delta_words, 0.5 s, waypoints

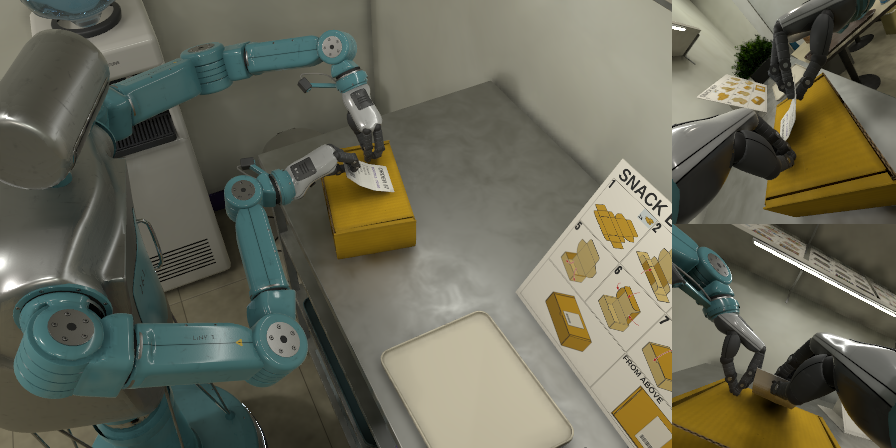R -45 803 899, 59 61 53, 71 -71 2, 0, tips 15 39 124, 21 50 126, 4 51 126. L -5 851 980, 7 99 -12, -48 14 87, 0, tips 14 -45 122, 20 -50 125, 5 -48 124. Base. Camera 1788, -6 73 68, 100 8 0

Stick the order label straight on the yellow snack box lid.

R right 2 up 8 away 1 tipaway 0t501507498i499496498m500497498 L down 5 near 1 tipaway 0t504477489i499518491m500506497 B500500500
